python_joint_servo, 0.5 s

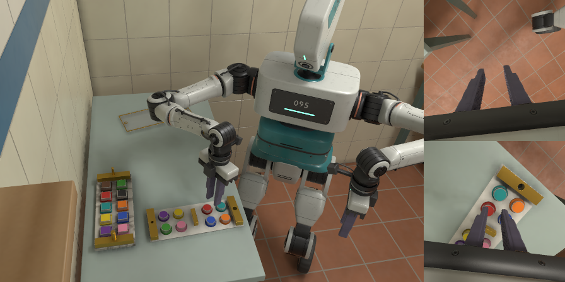R joints 83 43 -73 108 86 -103 94, 444 -191 68, 5 -3 -100, 50 86 0, 26. L joints 118 44 -110 103 -71 86 -37, 449 210 113, 0 0 -100, -100 3 0, 38. Torso joints 277. Base. Camera 1256 33 1014, -73 -22 -64, -32 94 5
right.servo_j([1.449, 0.751, -1.276, 1.892, 1.496, -1.806, 1.639])
right.gripper.move(0.026)
left.servo_j([2.056, 0.772, -1.914, 1.797, -1.234, 1.504, -0.648])
left.gripper.move(0.038)
torso.move(0.277)
base.move(0.000, 0.000, 0.000)

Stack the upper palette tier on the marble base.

right.servo_j([1.438, 0.802, -1.276, 1.886, 1.454, -1.754, 1.224])
left.servo_j([2.053, 0.773, -1.916, 1.799, -1.237, 1.501, -0.647])
torso.move(0.279)
